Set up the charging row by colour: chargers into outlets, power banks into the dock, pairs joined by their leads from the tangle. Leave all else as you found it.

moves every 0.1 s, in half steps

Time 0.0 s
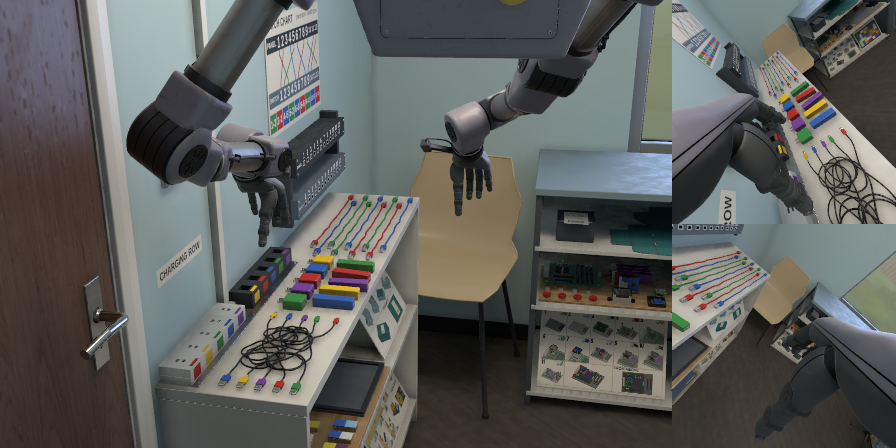C520 R564639671500600500526500597096t515488623i526605624m505606625r484606622l460602603e585551579 L465636625500600500474500403096t515512623i526395624m505394625r484394622l460398603e439566525

hold
R514498510507504500500 L507496503500502500500
R532494525519508500500 L520488509497506499500
R561492533528512499500 L530480514496510498500
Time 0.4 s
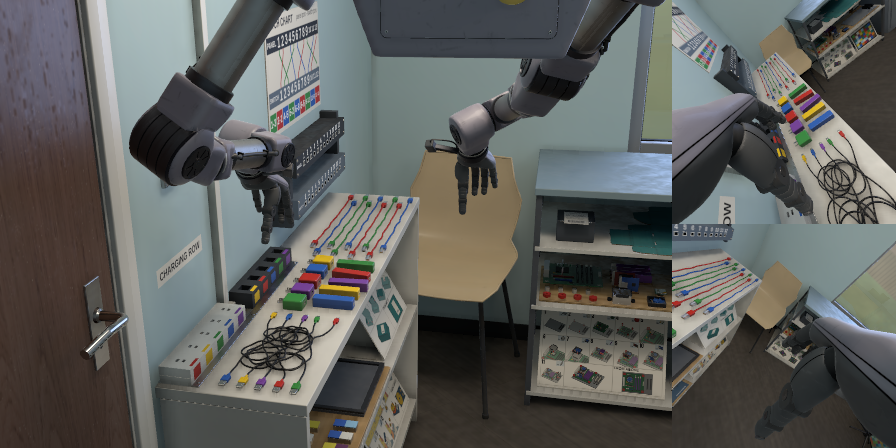C520 R568638675500600508530492595096t515488623i526605624m505606625r484606622l460602603e585552579 L467634626500600499471499404096t515512623i526395624m505394625r484394622l460398603e440567526

R587492533532516499500 L535476514495514496500
R604492527531518497500 L539472513495516496500
R608490517529516494500 L539470513497516495500
R611486508526514493500 L540468515498516497500
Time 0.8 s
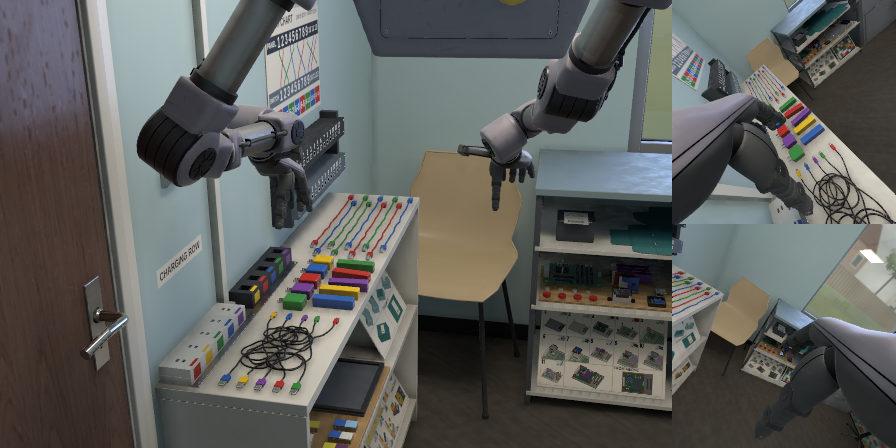C520 R590636681505595530540471587096t515488623i526605624m505606625r484606622l460602603e591560572 L475628629503600496460498408096t515512623i526395624m505394625r484394622l460398603e441568530

R608486498525512491500 L537470514498518497500
R606482492525512491500 L537468517500518496500
R606476485524510490500 L535464518501518497500
R605470479523508488500 L533464519501516497500
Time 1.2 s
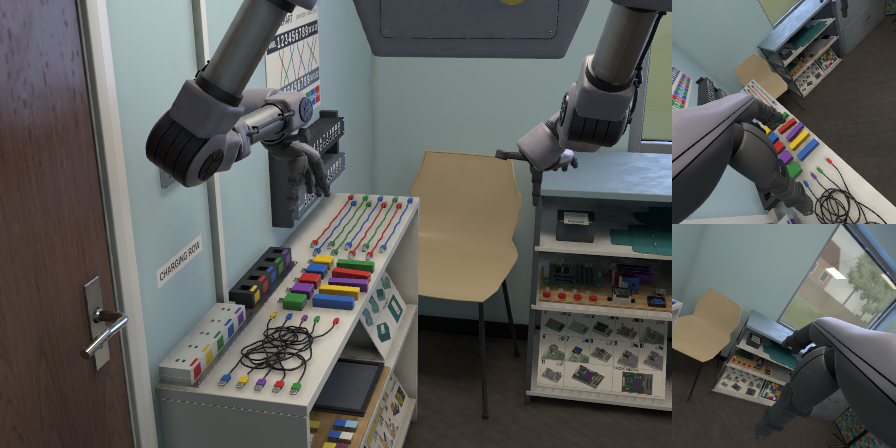C520 R613631679514588545544454577096t515488623i526605624m505606625r484606622l460602603e598568563 L483621632504600496449498414096t515512623i526395624m505394625r484394622l460398603e443570536

R604468475524508485500 L533464519502516496500
R597462470523506483500 L530464521502516496500
R593456463523502483500 L529464520502516496500
R588448456522500482500 L530462521503516498500
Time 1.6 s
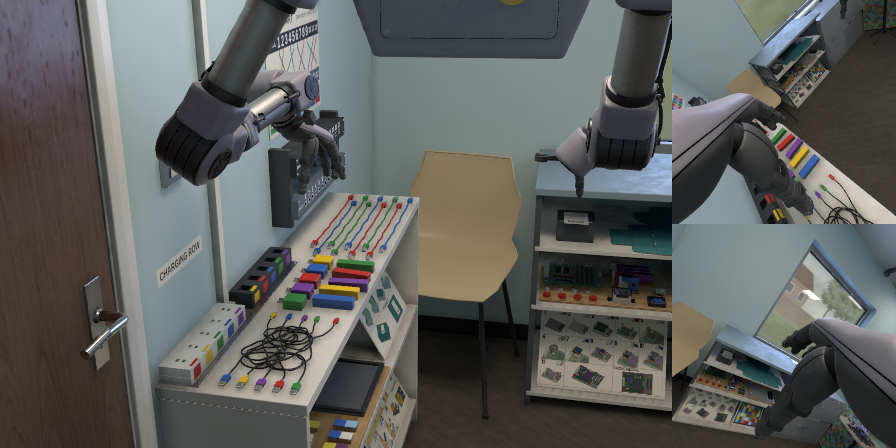C520 R632624674524579557541439568096t515488623i526605624m505606625r484606622l460602603e605575552 L489614636506600496440501420096t515512623i526395624m505394625r484394622l460398603e445572542

R579442453521498480500 L527462521505514497500
R571432448521496477500 L528460522505514497500
R562426445522494475500 L525460522506516499500
R546420442522492475500 L525458522506516499500
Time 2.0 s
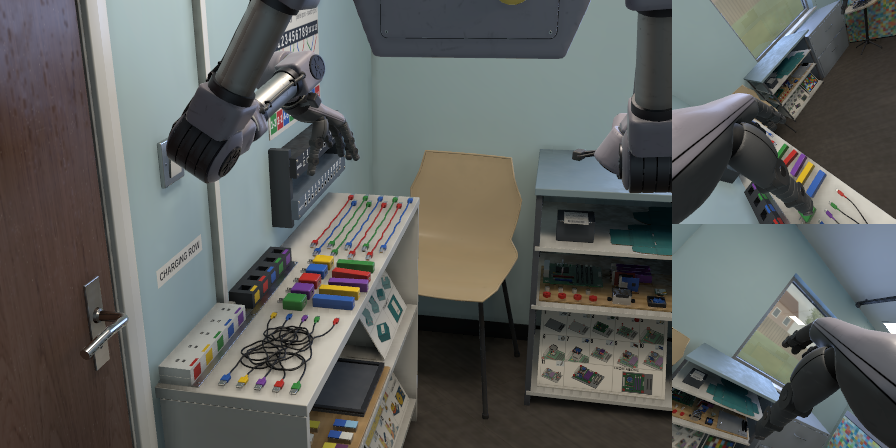C520 R649607663534563570526422557096t515488623i526605624m505606625r484606622l460602603e613580537 L495605641508600500431505428096t515512623i526395624m505394625r484394622l460398603e448573549

R531414440519488474500 L523458521506514499500
R516410438518486472500 L522458519506514499500
R503408437518482472500 L523458518508514497500
R483410440516480473500 L520456521509514499500
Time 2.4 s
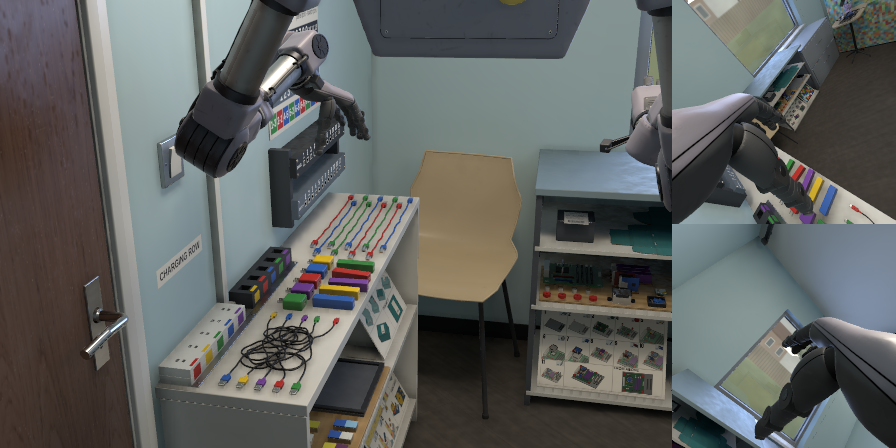C520 R651588650536546581503412548096t515488623i526605624m505606625r484606622l460602603e621582520 L500596645509599504424510436096t515512623i526395624m505394625r484394622l460398603e449573555

R471412443516478473500 L520458521507514500500
R459416443516476476500 L520456521507514500500
R448422443514476477500 L519456519509514499500
R440426446512474478500 L518456517509514499500
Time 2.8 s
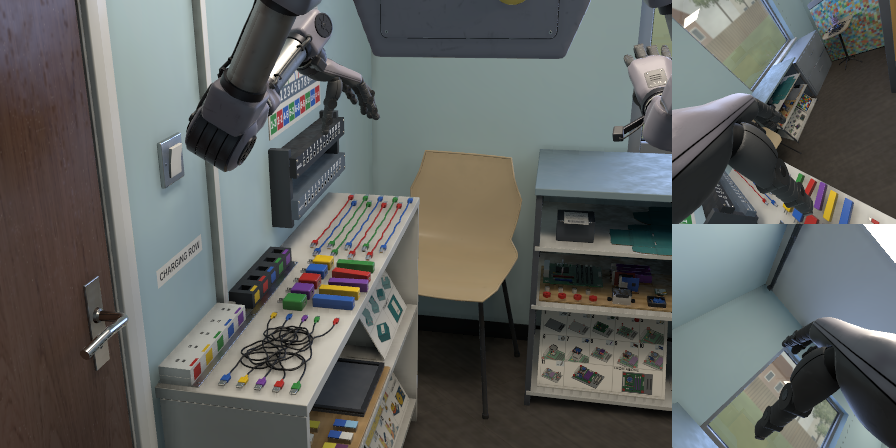C520 R641570638528531591480409537096t515488623i526605624m505606625r484606622l460602603e627580505 L504587650510599510417514445096t515512623i526395624m505394625r484394622l460398603e452573563

R434432447512474481500 L517456515509514499500
R449450461508480486500 L514466510506510499500
R475476483 L506484506
R494494499502496499500
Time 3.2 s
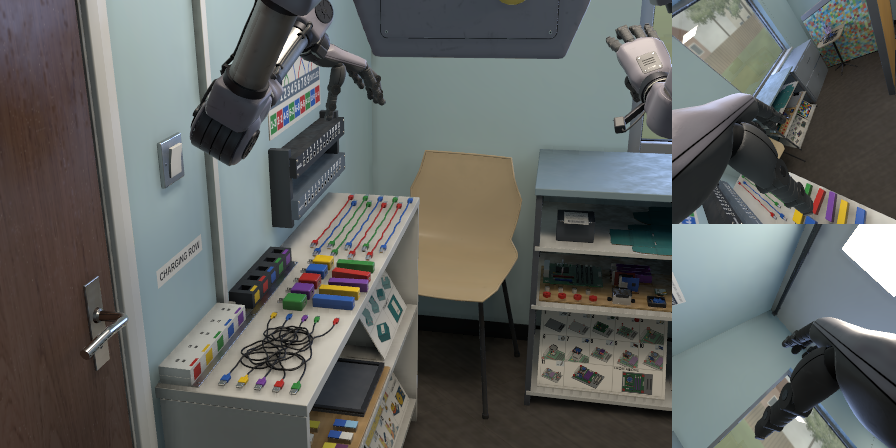C520 R633562631520525595468410530096t515488623i526605624m505606625r484606622l460602603e632577496 L506581652511599512414516451096t515512623i526395624m505394625r484394622l460398603e453572568

hold
hold
hold
hold
R469478477505488492500 L506480506506506501500
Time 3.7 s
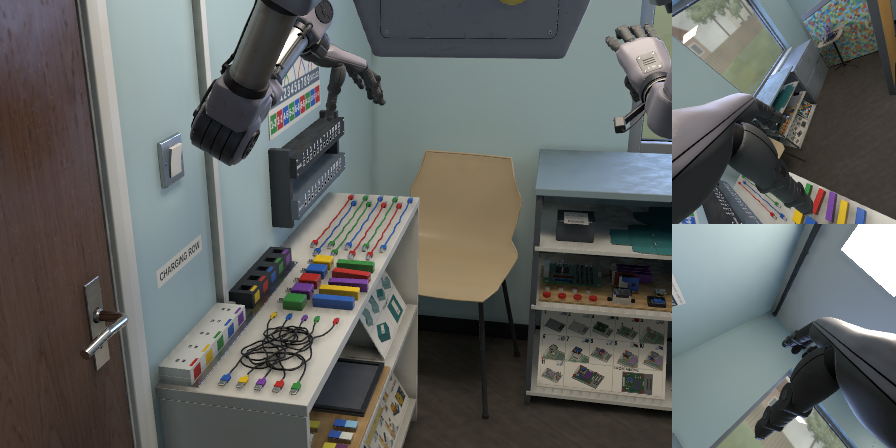C520 R632561631519524595468410530096t515488623i526605624m505606625r484606622l460602603e632577497 L506581652511599512414516451096t515512623i526395624m505394625r484394622l460398603e453572568

R436458455508476486500 L514462510508512502500
R420454444508470483500 L517452513510516501500
R420462448507468484500e534474467 L515456512509514499500
R426480457503464486500e531478478 L511458510510512501500
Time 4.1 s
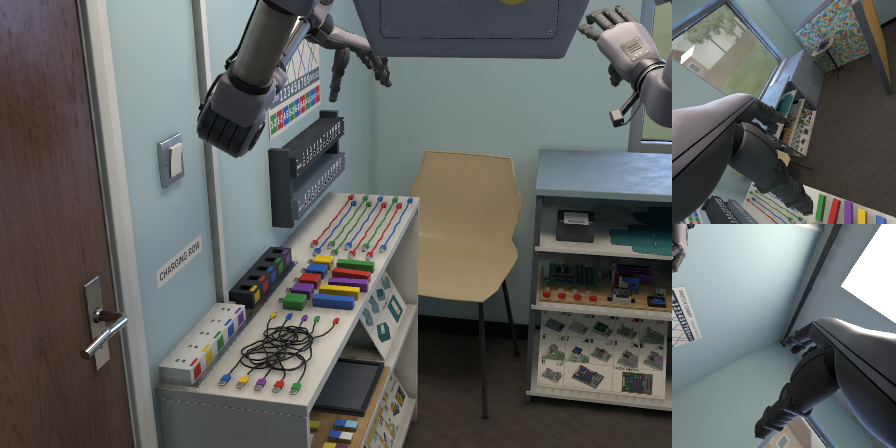C520 R615553620500518598452414516096t515488623i526605624m505606625r484606622l460602603e635573489 L509571655512598518410519461096t515512623i526395624m505394625r484394622l460398603e455570574

R438500468496462490500 L511466507507510500500
R447520476489462493500 L508480505
R458530479482464495500 L501494502500502500500
R469538477479466492500
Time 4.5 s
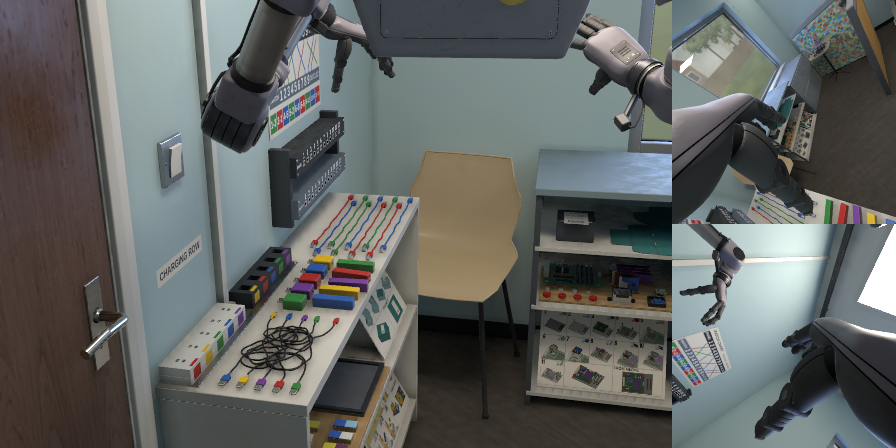C520 R604557614476528593444418510096t515488623i526605624m505606625r484606622l460602603e636573488 L511568655513597520408519465096t515512623i526395624m505394625r484394622l460398603e456569577

R473542477476470492500
R480544475471474492500
R485544476469476491500 L500500500
R499540487466480488500
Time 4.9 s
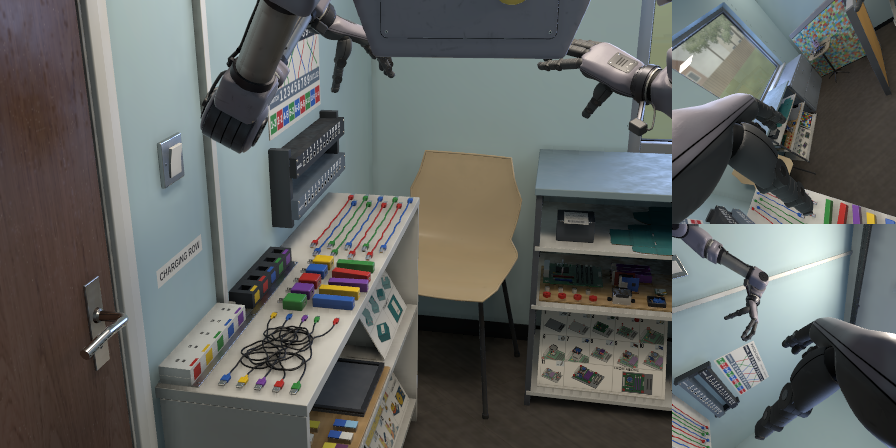C520 R600567609462548579436424515096t515488623i526605624m505606625r484606622l460602603e637572488 L511568655513597520408519465096t515512623i526395624m505394625r484394622l460398603e456569577

R513532501467484485500
R529520520468490482500
R546508532468496480500
R561496544467504478500
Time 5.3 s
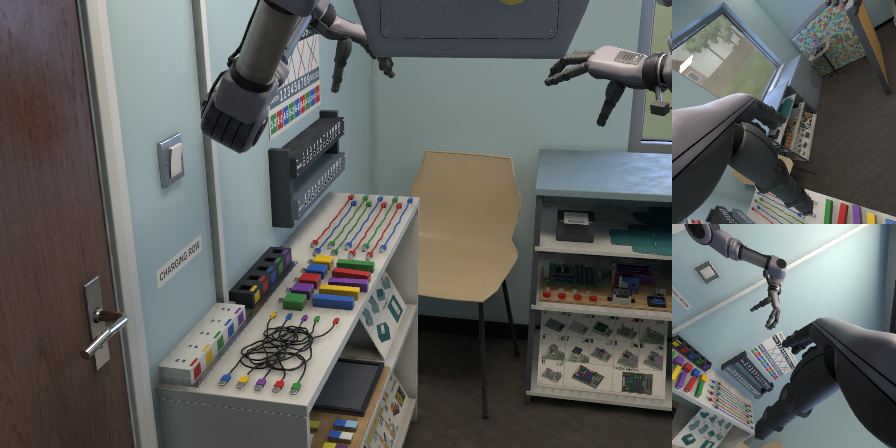C520 R605572612464567565427436526096t515488623i526605624m505606625r484606622l460602603e640573498 L511568655513597520408519465096t515512623i526395624m505394625r484394622l460398603e456569577

R571484550468510480500
R573478549469516481500
R573476541470520483500
R569476530473524487500
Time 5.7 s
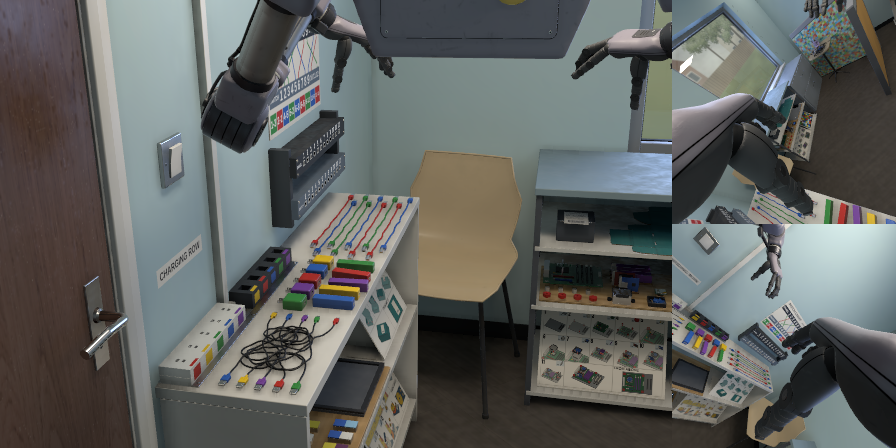C520 R623568622482586548424457548096t515488623i526605624m505606625r484606622l460602603e644572515 L511568655513597520408519465096t515512623i526395624m505394625r484394622l460398603e456569577

R568480521472526489500
R557490509472526489500
R552496500473526491500
R541504491475524494500
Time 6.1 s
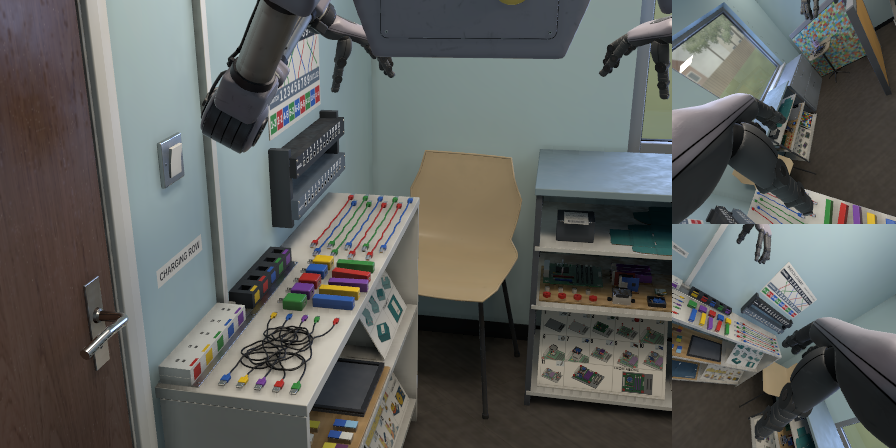C520 R636566623496595532433473569096t515488623i526605624m505606625r484606622l460602603e647569524 L511568655513597520408519465096t515512623i526395624m505394625r484394622l460398603e456569577

R534508486476522496500
R520508490485514498500
hold
hold
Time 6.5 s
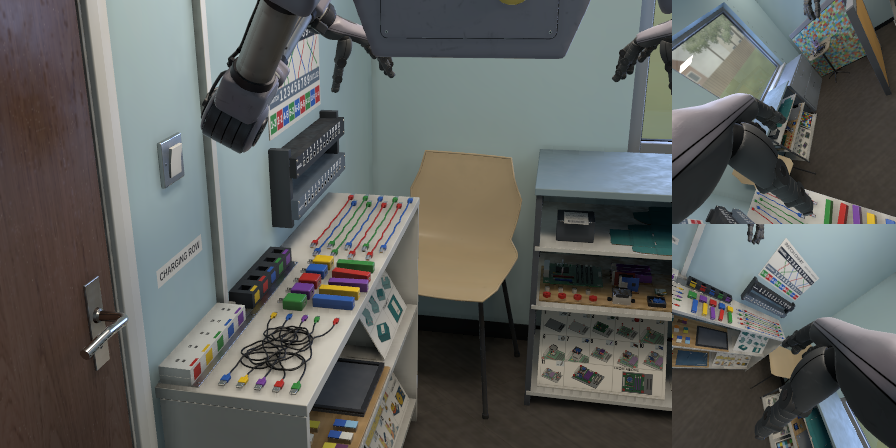C520 R640568621499597524438481576096t515488623i526605624m505606625r484606622l460602603e647569525 L511568655513597520408519465096t515512623i526395624m505394625r484394622l460398603e456569577

hold
hold
B501498503
B502496509
B504492517
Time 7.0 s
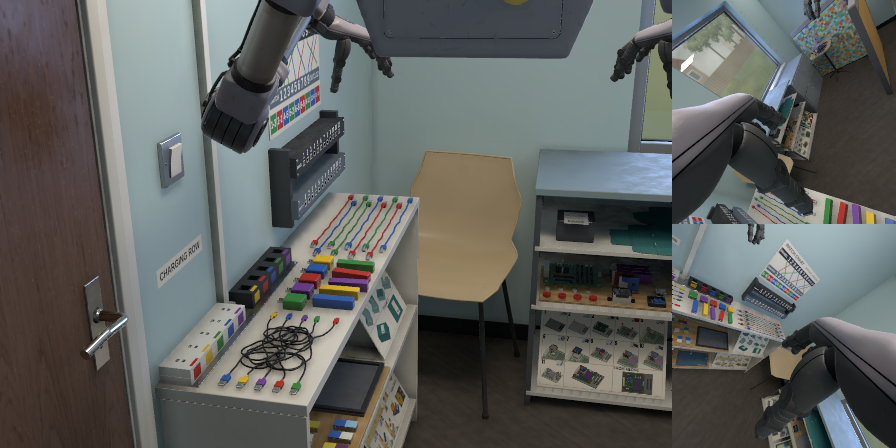C520 R639568623499597524437481575096t515488623i526605624m505606625r484606622l460602603e648569526 L510568655512597520409519463096t515512623i526395624m505394625r484394622l460398603e456569576

B506489524
B508486531
R500500500 B509483538
B511480544
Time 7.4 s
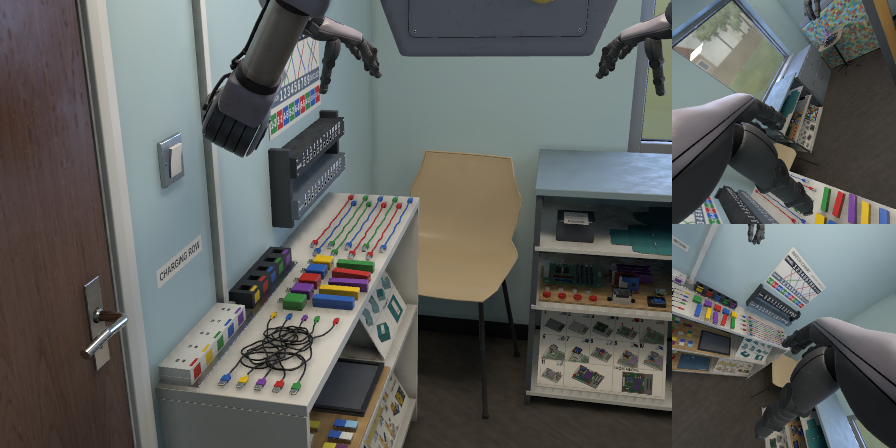C520 R635568633496597524430481569096t515488623i526605624m505606625r484606622l460602603e653569537 L503568653510597522413519455096t515512623i526395624m505394625r484394622l460398603e458569570

B512477549
B514475555
B516472562
B517470565
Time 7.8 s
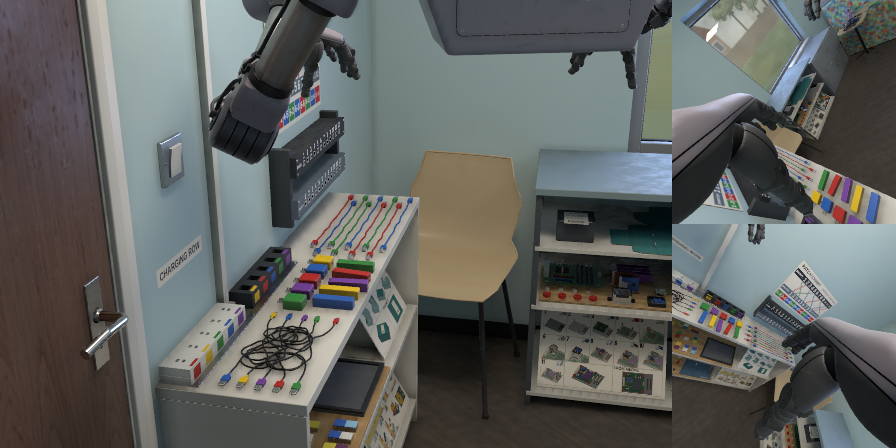C520 R628568648493597523421481558096t515488623i526605624m505606625r484606622l460602603e660569558 L494568649507597523420519443096t515512623i526395624m505394625r484394622l460398603e462569559

B518468569
B519467573
B521466577
B522464580
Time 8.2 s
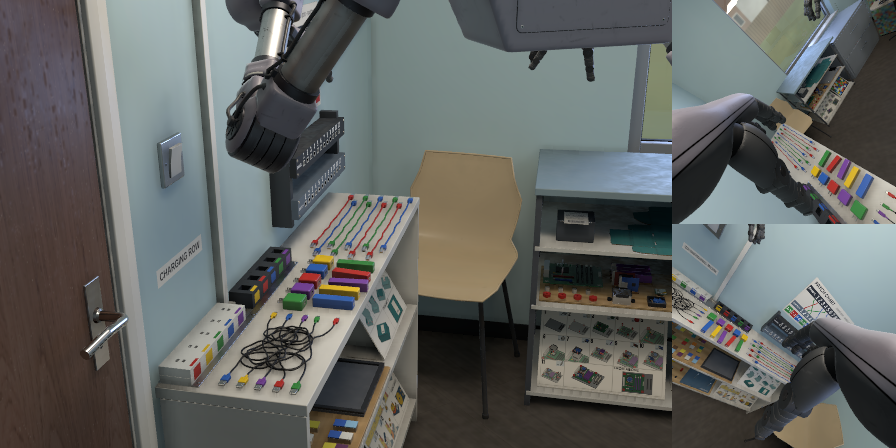C520 R611568671488597520409481537096t515488623i526605624m505606625r484606622l460602603e664569587 L481568639502597524437519425096t515512623i526395624m505394625r484394622l460398603e470569545

B522463582
B523462586
B523461587
B523462586
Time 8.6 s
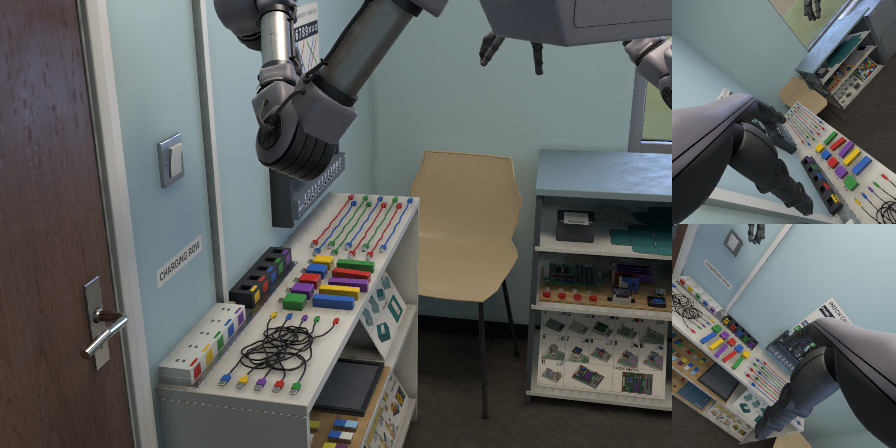C520 R588568689483597517403481513096t515488623i526605624m505606625r484606622l460602603e660569620 L471568626496597524457519412096t515512623i526395624m505394625r484394622l460398603e483569533

B523461587
B523461587
B523461587
B523463584
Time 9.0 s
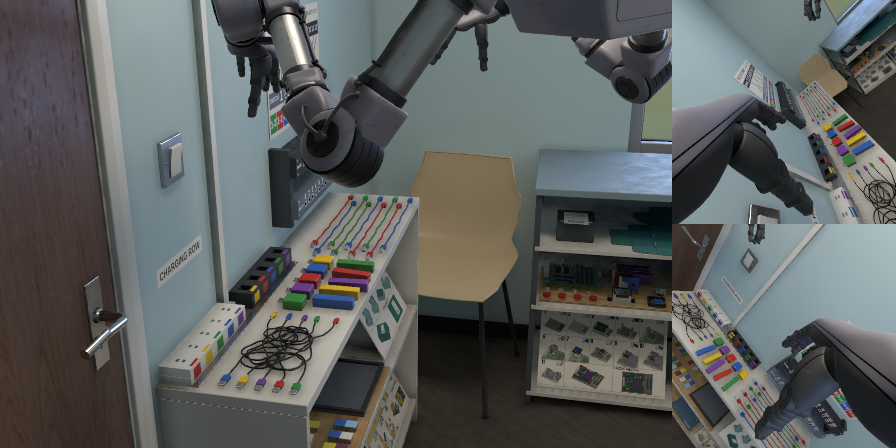C520 R561568701480597512403481488096t515488623i526605624m505606625r484606622l460602603e648569653 L464568610490597522481520404096t515512623i526395624m505394625r484394622l460398603e499569523

B522464581
B521465578
B520466575
B519467573
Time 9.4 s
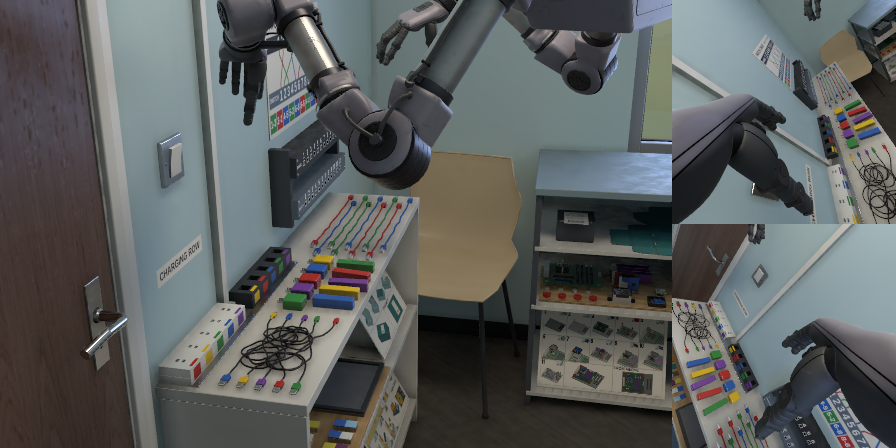C520 R535568706477597507408481466096t515488623i526605624m505606625r484606622l460602603e630569679 L460568595485597519504519402096t515512623i526395624m505394625r484394622l460398603e515569518

B518469568
B516472562
B515474558
B513476553
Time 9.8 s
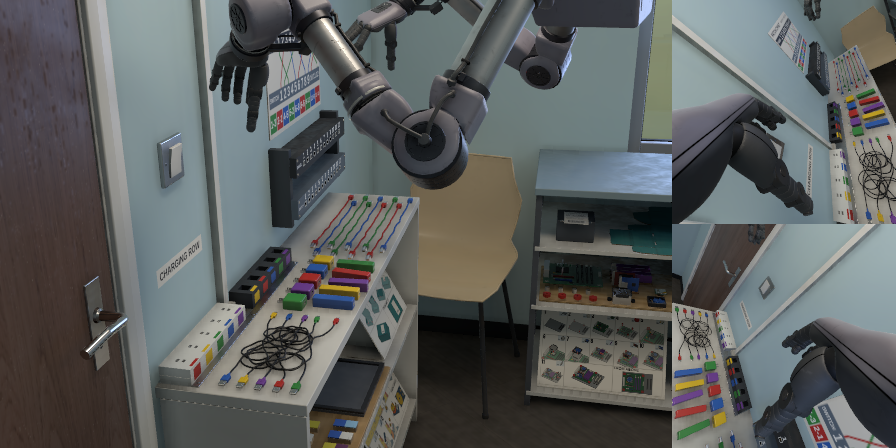C520 R514568705476597503415481450096t515488623i526605624m505606625r484606622l460602603e612569697 L461568583482597516521519404096t515512623i526395624m505394625r484394622l460398603e529569517

B512478547
B510482540
B508485534
B506488527
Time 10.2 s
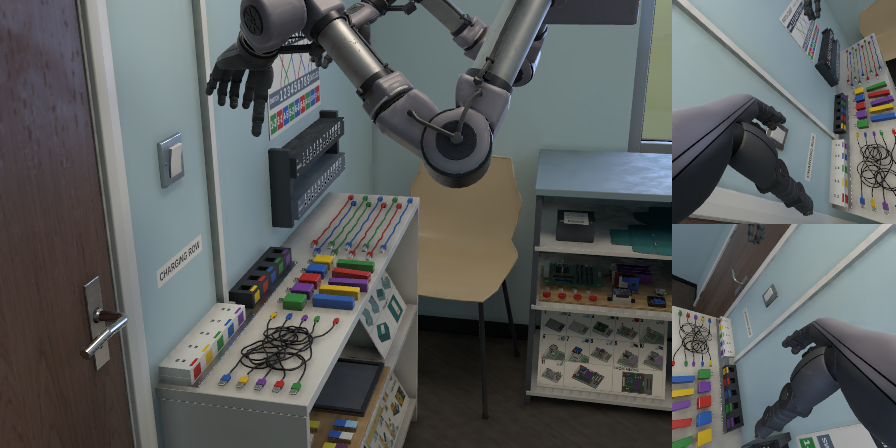C520 R501568703476597500422481441096t515488623i526605624m505606625r484606622l460602603e598569707 L462568575480597513532519407096t515512623i526395624m505394625r484394622l460398603e538569518

B505491520
B503494513
B501497506
hold
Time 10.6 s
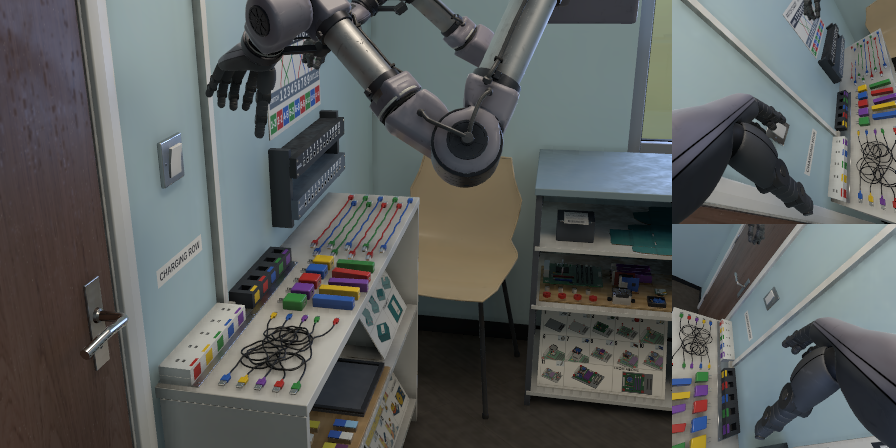C520 R497568702476597499424481438096t515488623i526605624m505606625r484606622l460602603e593569710 L463568573480597513535519408096t515512623i526395624m505394625r484394622l460398603e541569519

hold
hold
R500502500 L500502500
R500506500e500506500 L500506500e500506500
R500514500e500514500 L500514500e500514500
